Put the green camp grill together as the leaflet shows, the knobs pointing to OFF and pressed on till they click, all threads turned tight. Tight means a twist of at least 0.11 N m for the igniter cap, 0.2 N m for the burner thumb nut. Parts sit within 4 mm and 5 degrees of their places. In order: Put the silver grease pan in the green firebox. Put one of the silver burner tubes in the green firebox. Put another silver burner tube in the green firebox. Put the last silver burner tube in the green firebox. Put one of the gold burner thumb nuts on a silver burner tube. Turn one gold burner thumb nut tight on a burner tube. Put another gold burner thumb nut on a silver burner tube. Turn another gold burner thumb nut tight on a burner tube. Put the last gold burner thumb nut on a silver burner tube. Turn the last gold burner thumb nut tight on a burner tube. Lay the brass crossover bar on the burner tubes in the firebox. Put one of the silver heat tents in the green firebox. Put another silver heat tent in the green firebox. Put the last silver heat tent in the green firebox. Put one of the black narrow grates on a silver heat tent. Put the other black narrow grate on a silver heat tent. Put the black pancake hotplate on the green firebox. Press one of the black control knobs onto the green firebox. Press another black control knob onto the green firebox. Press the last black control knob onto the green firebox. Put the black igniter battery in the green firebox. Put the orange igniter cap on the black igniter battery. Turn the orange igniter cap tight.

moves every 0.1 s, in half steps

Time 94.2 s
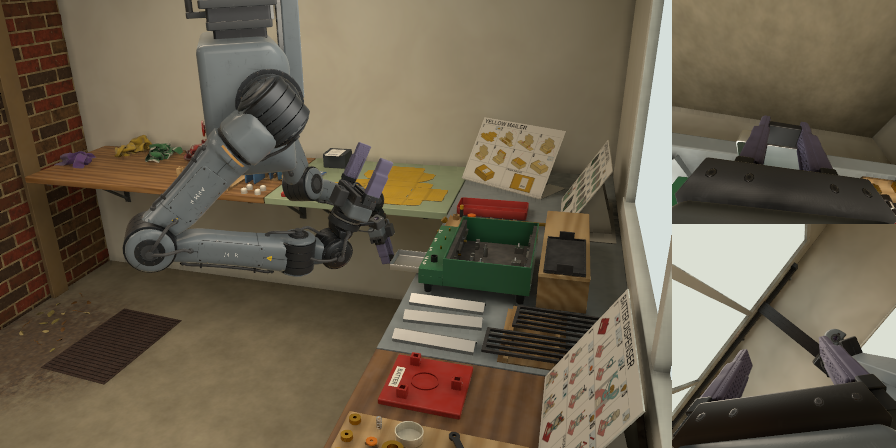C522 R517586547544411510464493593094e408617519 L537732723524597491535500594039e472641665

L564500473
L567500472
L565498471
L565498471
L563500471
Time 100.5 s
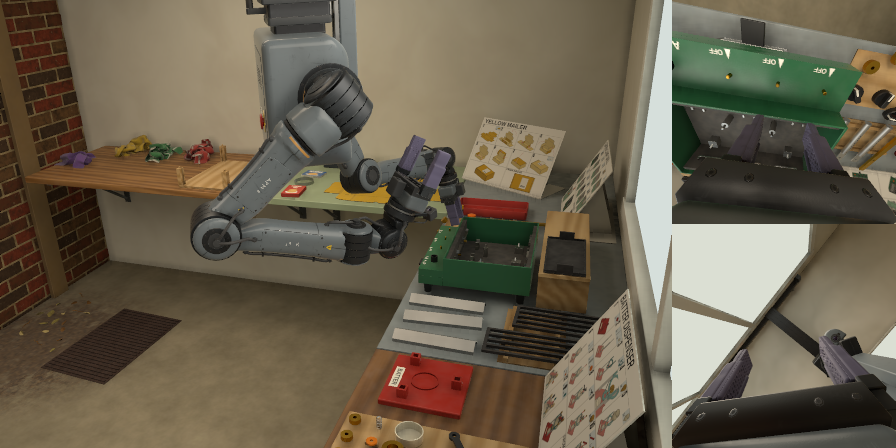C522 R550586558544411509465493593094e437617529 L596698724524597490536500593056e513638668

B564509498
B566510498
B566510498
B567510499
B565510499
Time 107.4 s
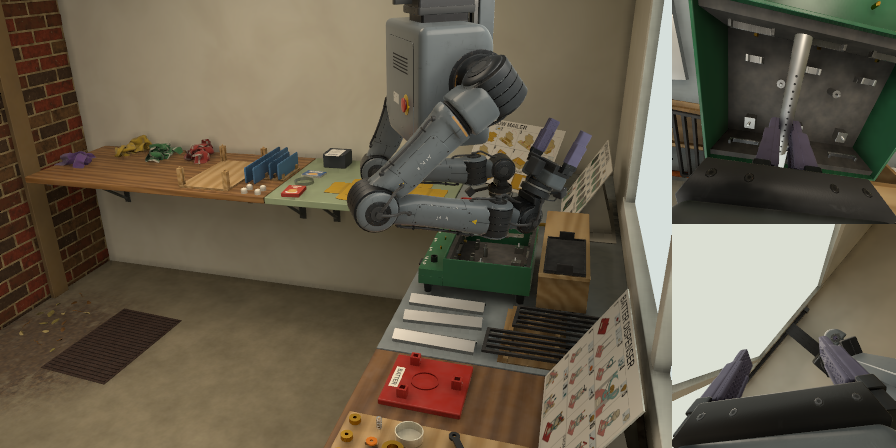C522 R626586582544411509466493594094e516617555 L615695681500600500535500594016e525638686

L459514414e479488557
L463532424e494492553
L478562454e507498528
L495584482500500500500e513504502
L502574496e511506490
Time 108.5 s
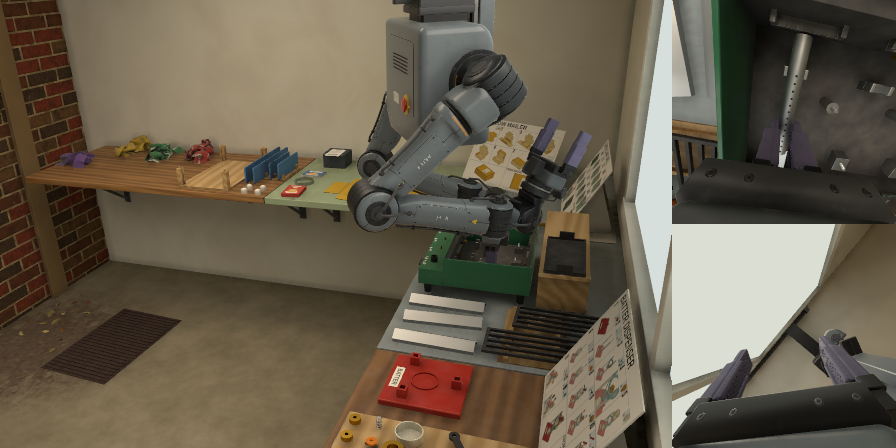C522 R626586582544411509466493594094e516617555 L608716668500600500535500594016e525637696

hold
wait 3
L499502502501500503500
L500506504503498504500
L501508503503498504500
L499508502
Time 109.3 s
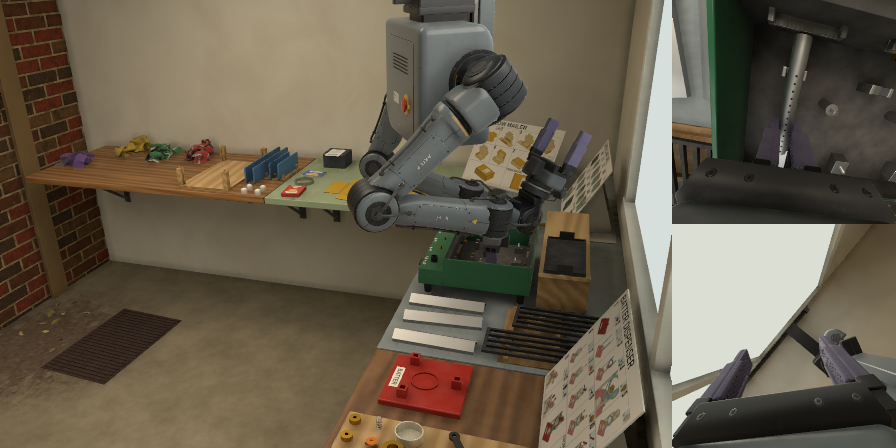C522 R626586582544411509466493594094e516617555 L608717668498600502534499594016e527638696

L500508500
L500510500
L500510500
L500508500
L500508500
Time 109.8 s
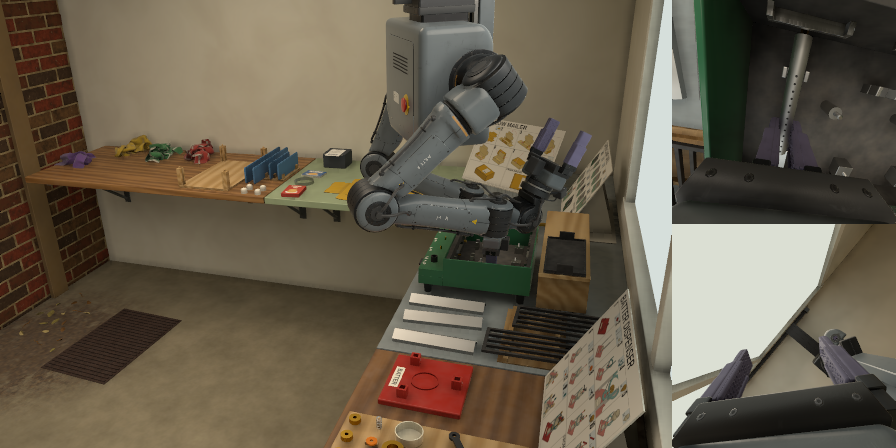C522 R626586582544411509466493594094e516617555 L608720668498600502534499594016e527638696

L502508501
L500508500
L500504500
L500500500500500500500
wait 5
L500500500500500500516
hold
hold
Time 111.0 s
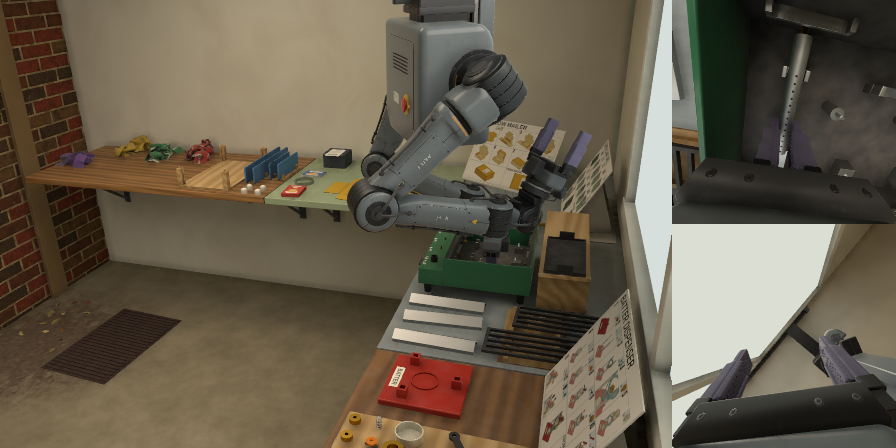C522 R626586582544411509466493594094e516617555 L608721668497600502534499594016e528639695

hold
hold
hold
hold
hold
L498476499
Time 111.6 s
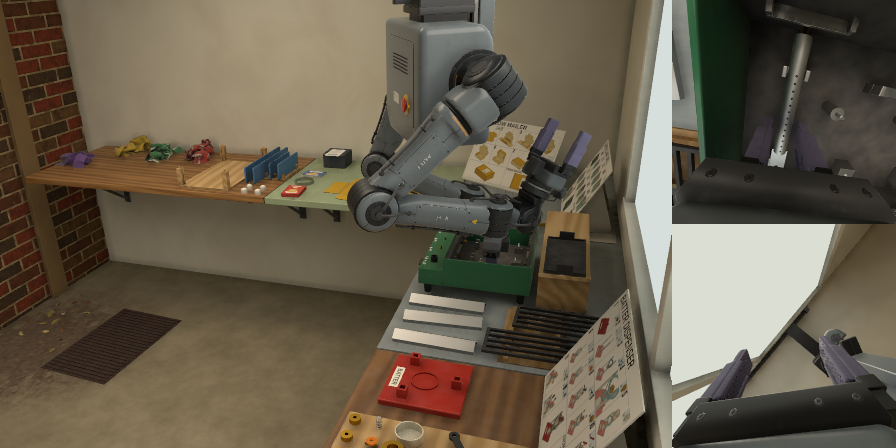C522 R626586582544411509466493594094e516617555 L608720668497600502534499594032e528639695

L500448500
L499422502
L503408508500500500508
L517422535
L531448564500500500500
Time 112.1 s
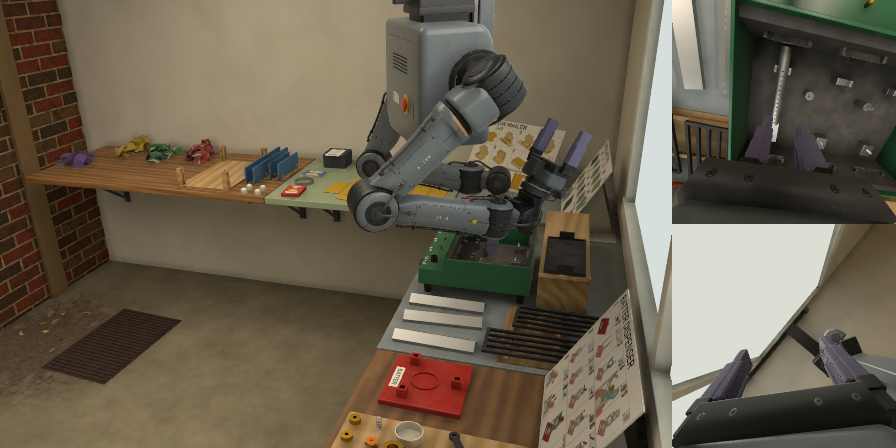C522 R626586582544411509466493594094e516617555 L610701671498600501534499594032e524637695

L540474584
L542494593501500498500
L544504597
L543504599
L546504598500500500500
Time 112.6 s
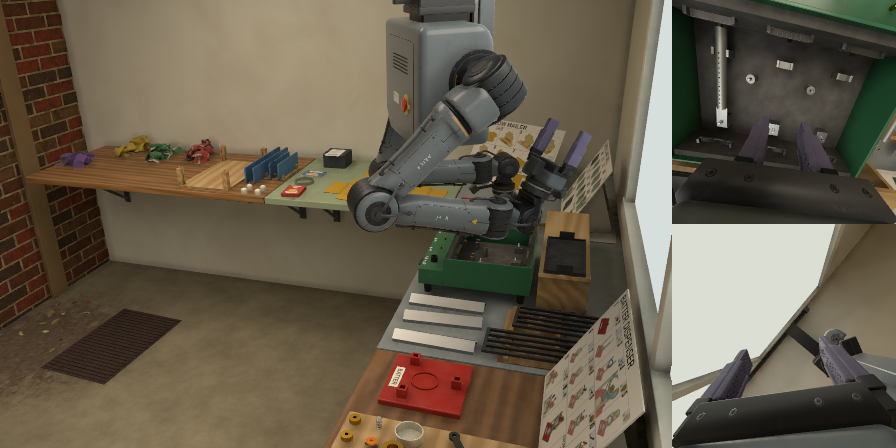C522 R626586582544411509466493594094e516617555 L621698697499600501534500594040e532641680

L546504598
L546504598501500498500
L545502600
L544502597
L546502598501500498500
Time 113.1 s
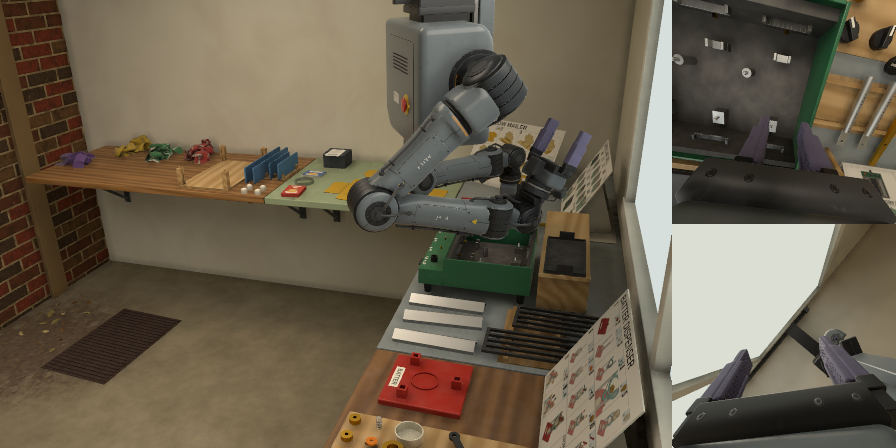C522 R626586582544411509466493594094e516617555 L635699726499600500534500594040e554645681

L546504598
L545504595
L544502597
L542504596501500498500
L542514592
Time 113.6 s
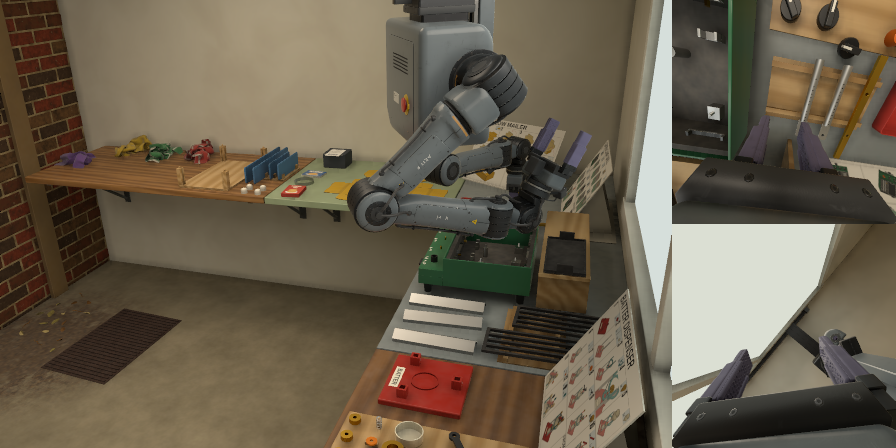C522 R626586582544411509466493594094e516617555 L647701753500600500534500594040e574643696

L539532581
L525562554
L509584522
L499580502
L501556498
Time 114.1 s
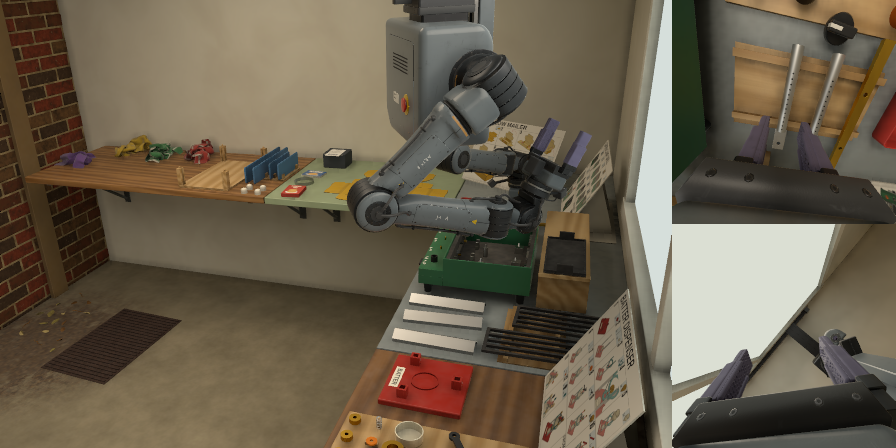C522 R626586582544411509466493594094e516617555 L652717763500600500534500594040e584638708

L500532500
L500516500
hold
hold
hold
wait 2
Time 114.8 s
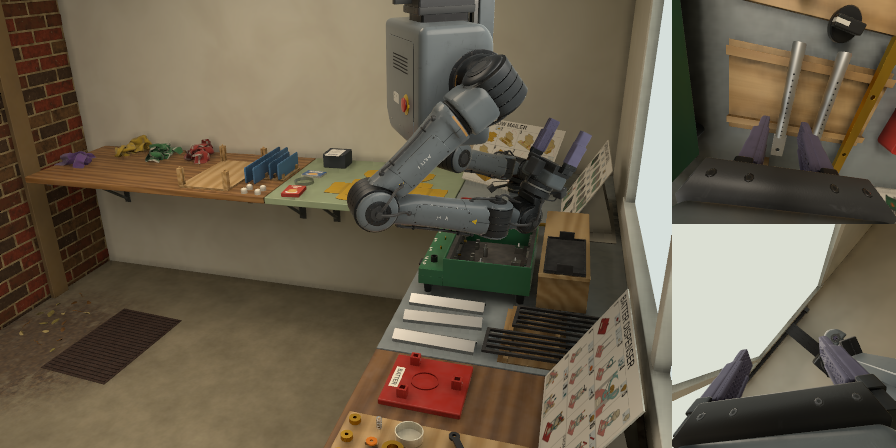C522 R626586582544411509466493594094e516617555 L652722763500600500534499594040e585637709

L501518498498502499500
L501538498
L498542499
L500536500
L500520500
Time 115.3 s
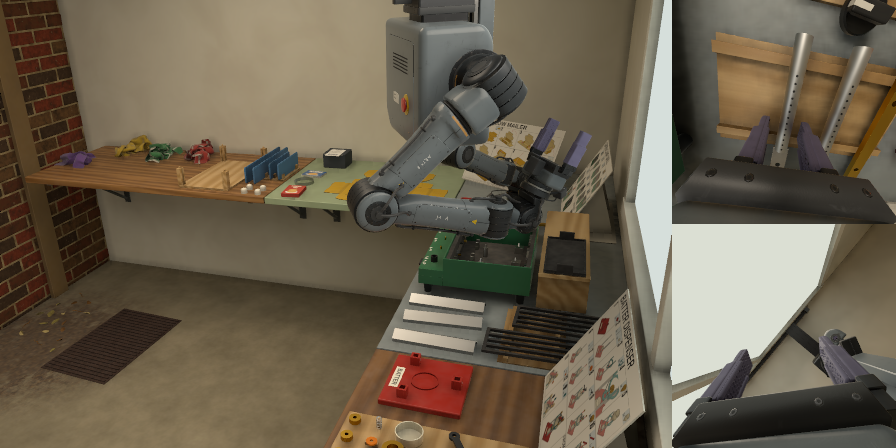C522 R626586582544411509466493594094e516617555 L652731763501600499535500594040e588635712

L500506500
hold
hold
L500498500499500502460
hold
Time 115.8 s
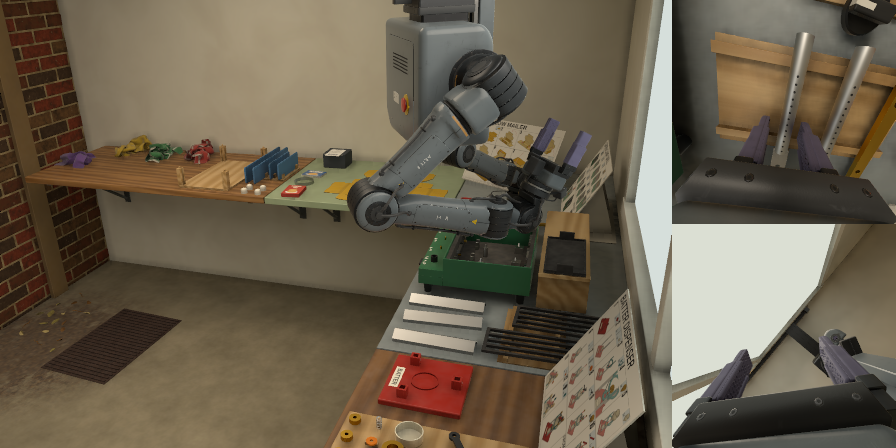C522 R626586582544411509466493594094e516617555 L652731763500600499535501594040e588635713

hold
hold
hold
hold
hold
hold
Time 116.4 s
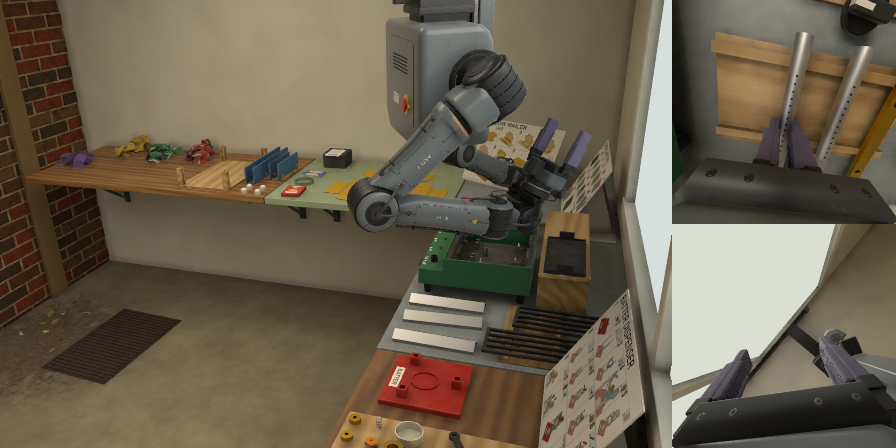C522 R626586582544411509466493594094e516617555 L652731763500600499535501594016e589635713

L500478500
L500450500
L499424497
L496408489500500500500
L487408472
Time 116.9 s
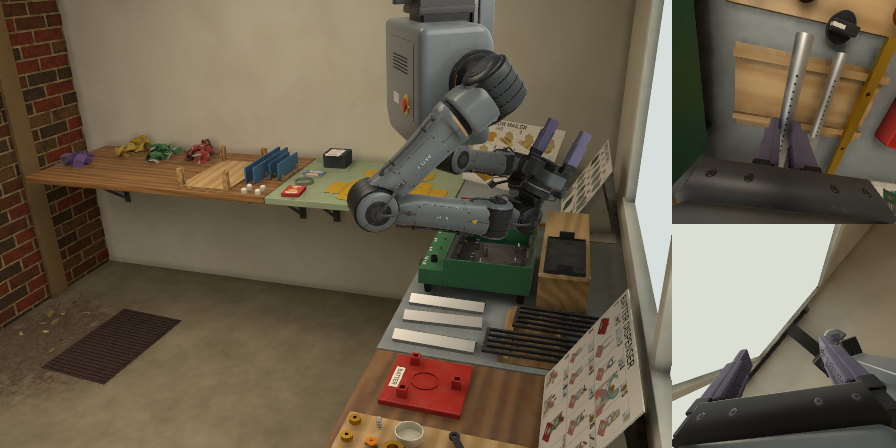C522 R626586582544411509466493594094e516617555 L651715762501600500535500594016e583639707

L475420450
L463446429
L457466415
L454480407
L455484405
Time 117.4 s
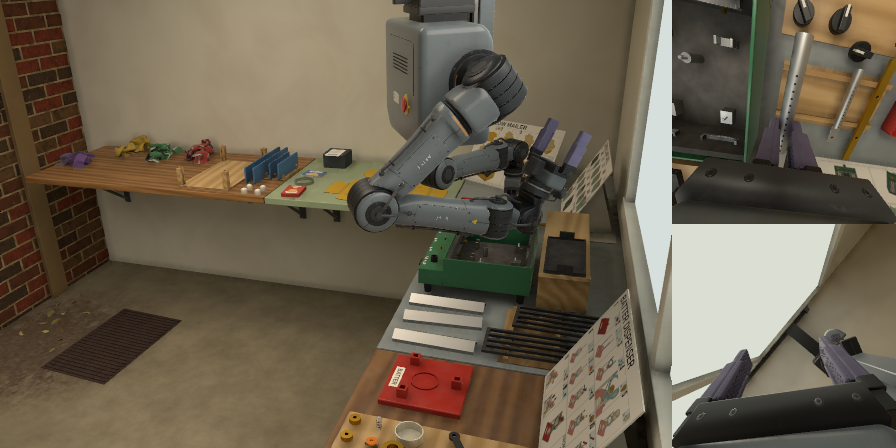C522 R626586582544411509466493594094e516617555 L641700742500600500535500594016e568645690

L457486406
L456486408
L454486407500498500500e422494464
L454486407
L454486407
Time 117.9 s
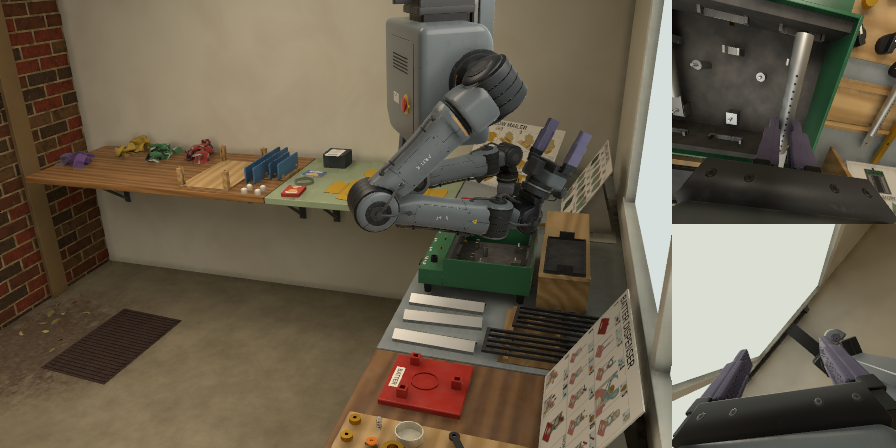C522 R626586582544411509466493594094e516617555 L629696716501600500534499594016e546644678

L455490409
L457512415
L463538424
L478566449
L489584477
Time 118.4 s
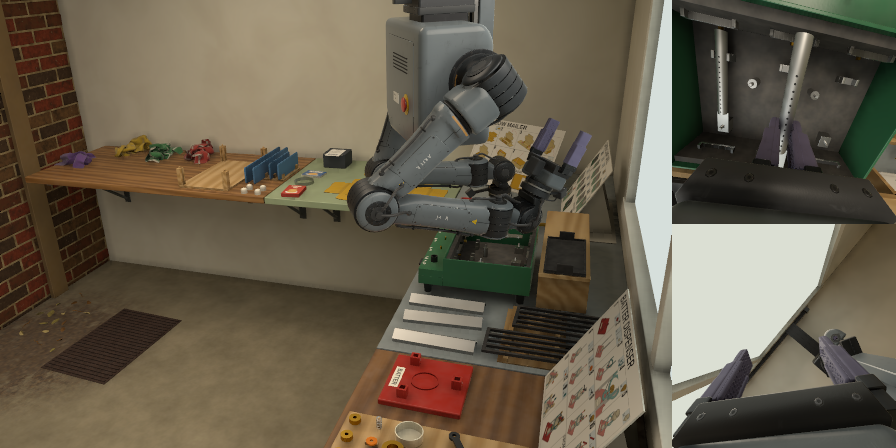C522 R626586582544411509466493594094e516617555 L618703695500600500534500594016e530640679

L497574492500500500500
L501552498
L501530503
L499514502
L500504500
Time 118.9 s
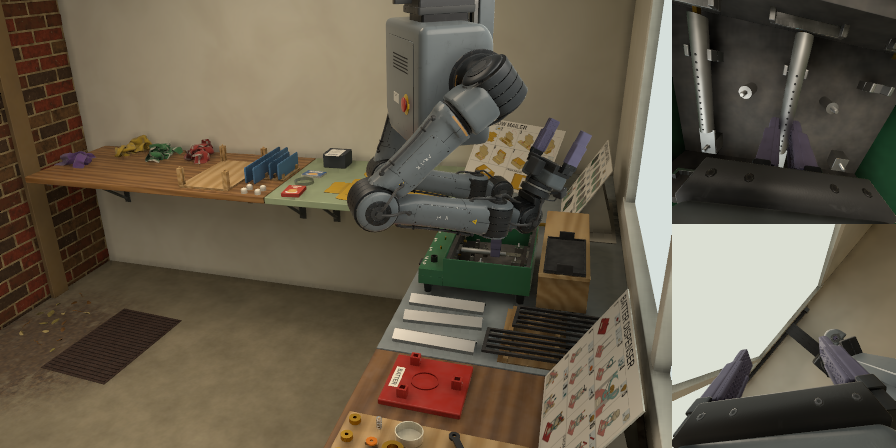C522 R626586582544411509466493594094e516617555 L618716694500600500534500594016e531640681

hold
hold
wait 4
L500502500
L499508502
L499510502499500502500
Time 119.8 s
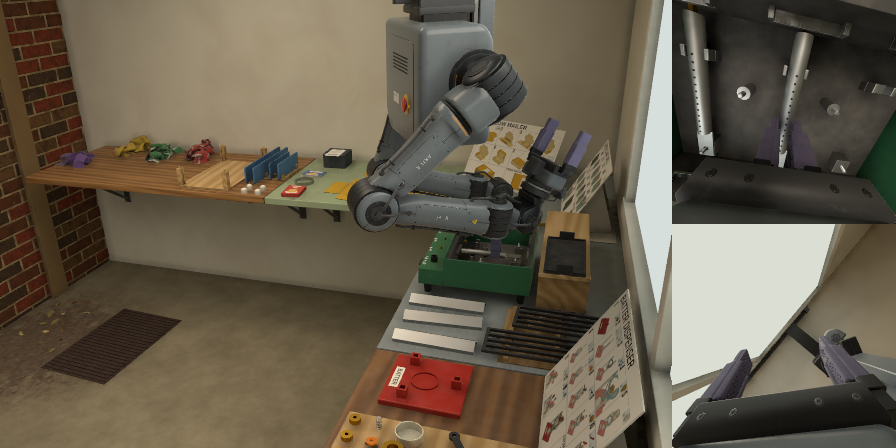C522 R626586582544411509466493594094e516617555 L618717694500600500534500594016e531640681

L499510502
L500510500
L500510500
L500510500
L500510500
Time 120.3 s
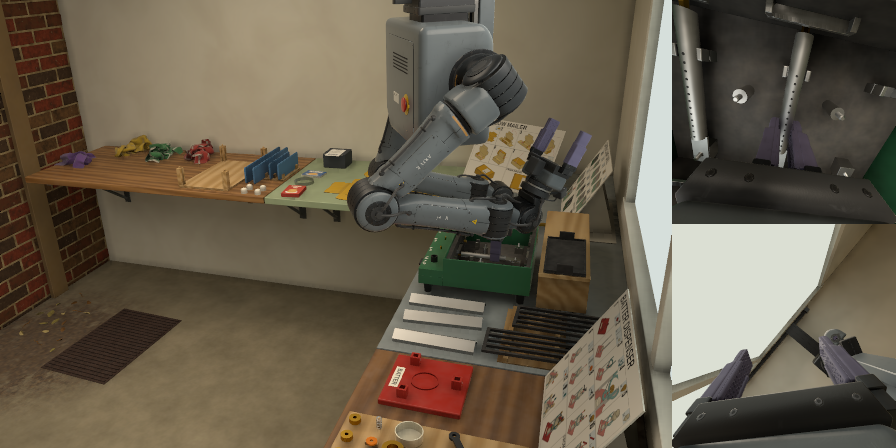C522 R626586582544411509466493594094e516617555 L618721694499600500534500594016e532641681

L500508500
hold
L500500500500500500500
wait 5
L498500499500500500516
hold
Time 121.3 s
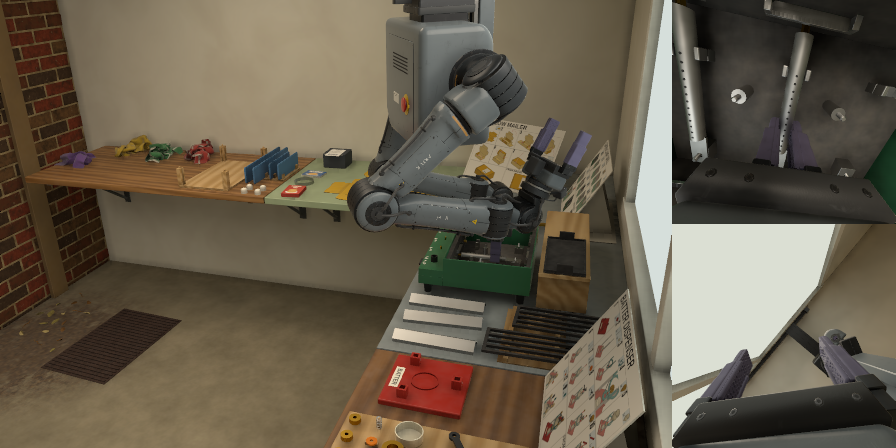C522 R626586582544411509466493594094e516617555 L618721694500600500534500594016e532641680

hold
hold
hold
hold
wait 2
L500478500
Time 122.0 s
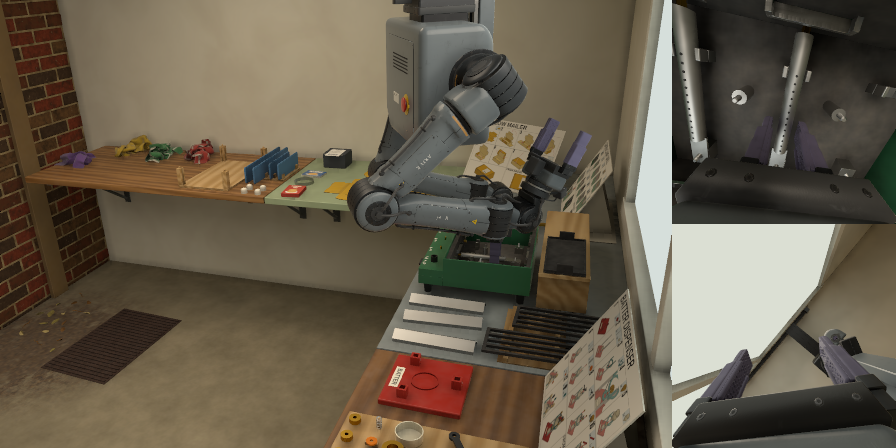C522 R626586582544411509466493594094e516617555 L618721694500600500534500594032e532641680

L500452500
L502428501
L502416505500500500508
L512422526
L524438552
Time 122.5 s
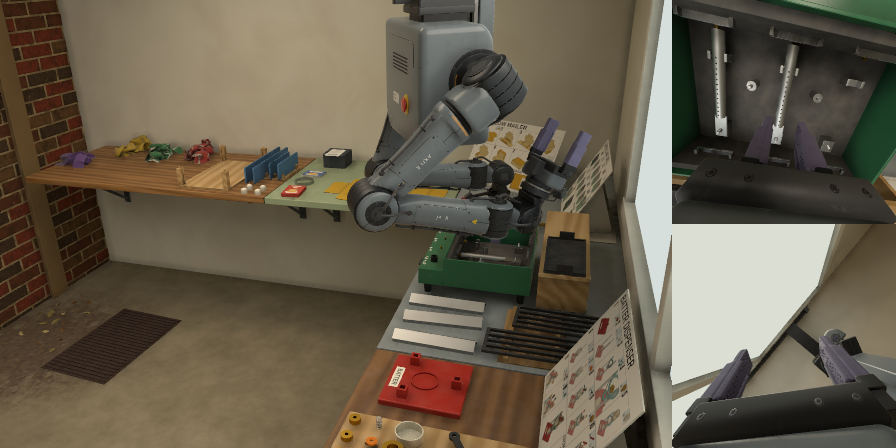C522 R625586582544411509466493594094e516617555 L619702697500600500534500594033e531640677

L537466571
L541492584
L543502590
L542502592
L542502592502500501500
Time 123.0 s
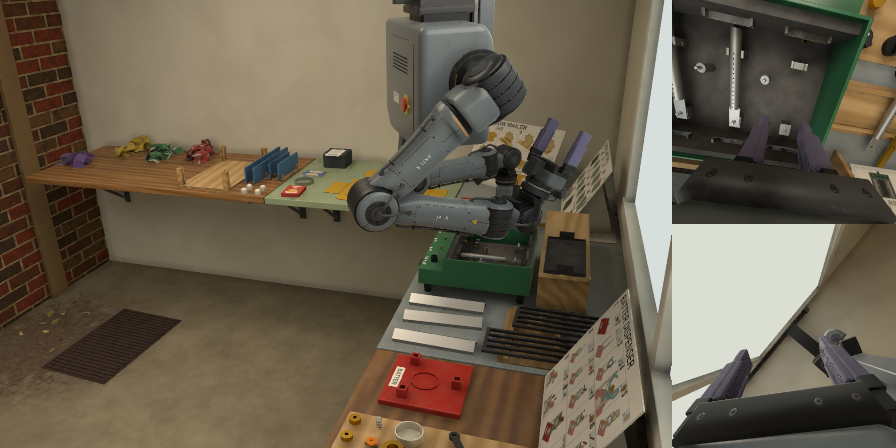C522 R626586582544411509466493594094e516617555 L630698720500600499534501594040e550644677

L541502591
L541502589
L541502589
L542502592
L542502592
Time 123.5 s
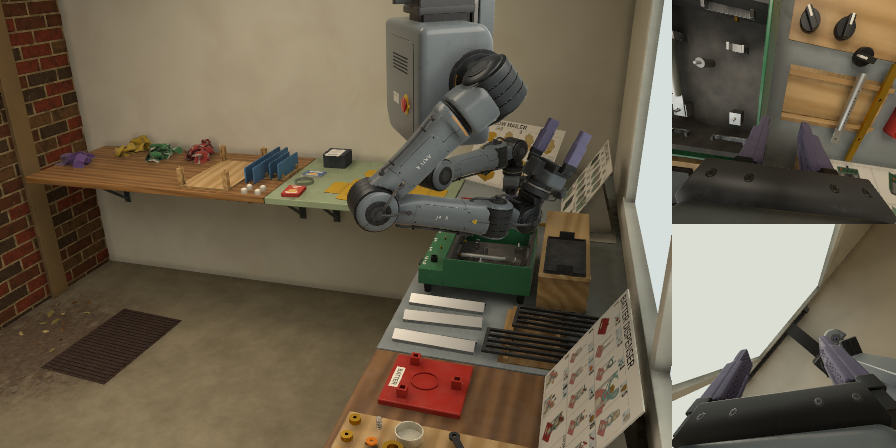C522 R626586582544411509466493594094e516617555 L642699745499600499534501594040e569644691

L543502590
L541502589
L541502591
L541508586
L534530572
